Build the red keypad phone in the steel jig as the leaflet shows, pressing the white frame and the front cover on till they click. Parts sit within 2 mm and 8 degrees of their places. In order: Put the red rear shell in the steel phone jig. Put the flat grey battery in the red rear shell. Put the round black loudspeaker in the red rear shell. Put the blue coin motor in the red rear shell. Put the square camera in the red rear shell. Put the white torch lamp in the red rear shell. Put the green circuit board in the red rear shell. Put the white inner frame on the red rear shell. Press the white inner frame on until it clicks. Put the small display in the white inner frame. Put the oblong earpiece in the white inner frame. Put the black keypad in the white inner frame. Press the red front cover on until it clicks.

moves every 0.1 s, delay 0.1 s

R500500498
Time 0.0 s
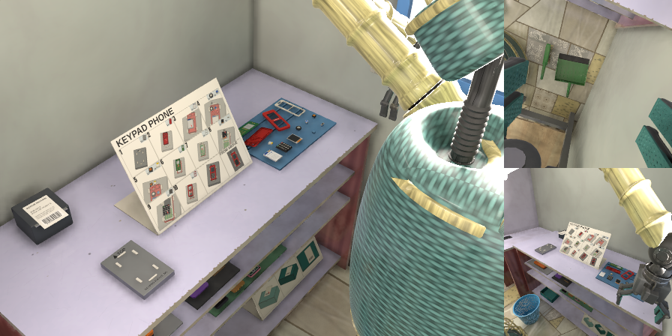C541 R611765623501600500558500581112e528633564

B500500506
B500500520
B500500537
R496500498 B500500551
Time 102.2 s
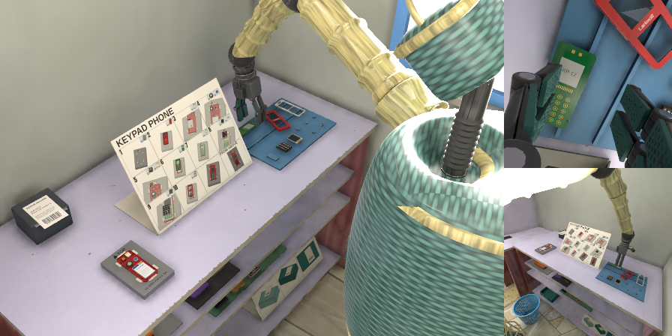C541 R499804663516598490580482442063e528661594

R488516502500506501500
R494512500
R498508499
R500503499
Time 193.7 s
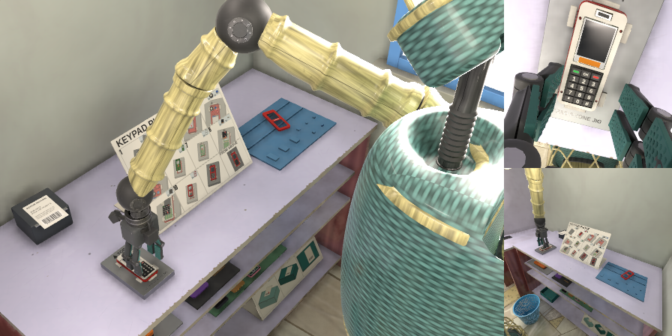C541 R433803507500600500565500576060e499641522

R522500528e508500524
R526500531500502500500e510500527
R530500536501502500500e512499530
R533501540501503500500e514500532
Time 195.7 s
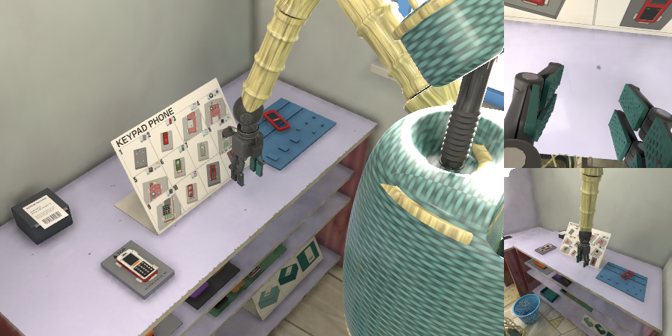C541 R501803594500600499579500562060e548633580

R528500543501502500500e541513533
R526500542501503499500e541515531
R522500544501503499500e542517530
R516500544501503499500
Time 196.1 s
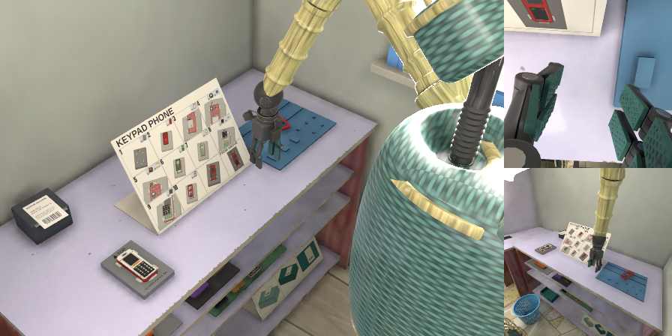C541 R515803614500600499581501559060e563636591

R512499544501503499500
R511498546
R510498549501502500500
R508500552500503500500e542536530
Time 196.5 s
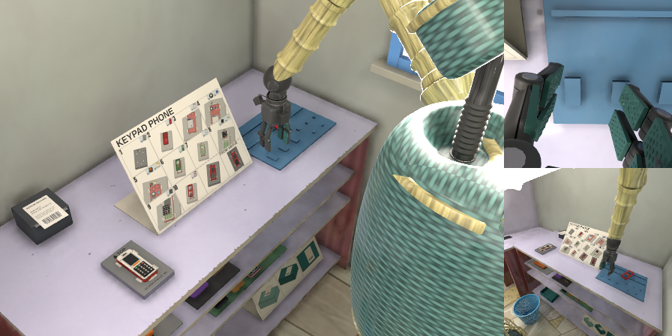C541 R521803635501600500583500556060e574642598

R506502553500503500500e537538527
R505502553501503500500e529538523
R504501547501503500500e521537519
R501499538501502501500
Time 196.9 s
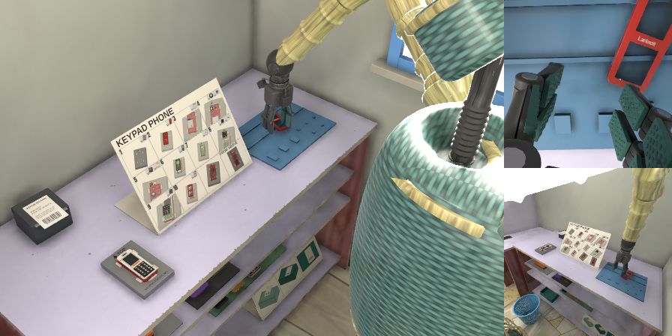C541 R523803658501600499585499552060e583653606

R498499528501501501500
R497499520501501500500
R497505513
R497511508501501500500
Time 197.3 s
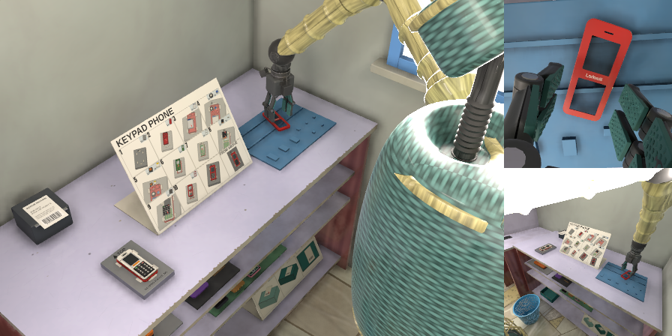C541 R524804671500600499586500550060e583659607

R498513503
R499510501
R500506499
hold
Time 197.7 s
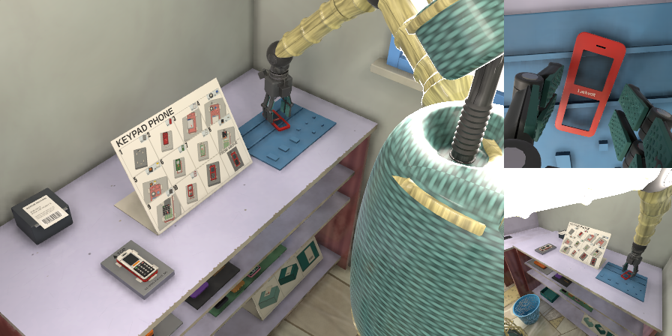C541 R523808673501600500587499550060e582663608

hold
hold
hold
hold
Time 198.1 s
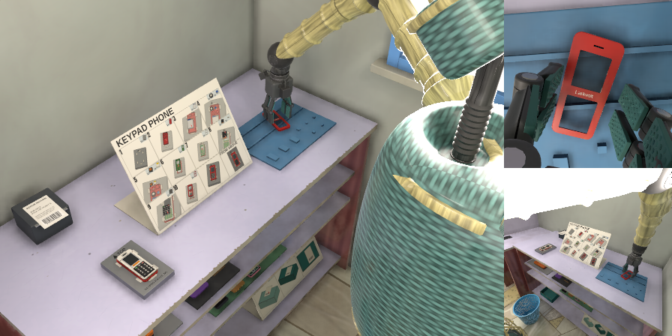C541 R524808673500600500587500550060e582663608

hold
R496500496
R496500496
hold
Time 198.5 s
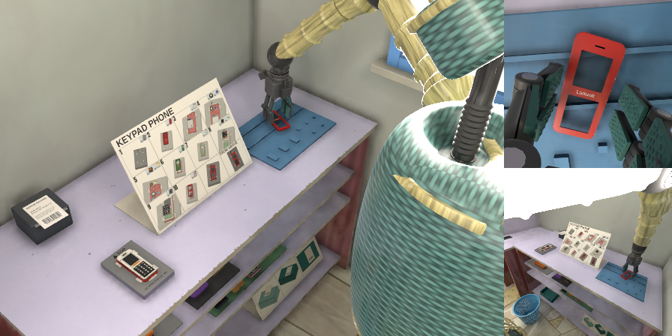C541 R523808673500600500587500550060e581662608

hold
hold
R499502498
R499505498
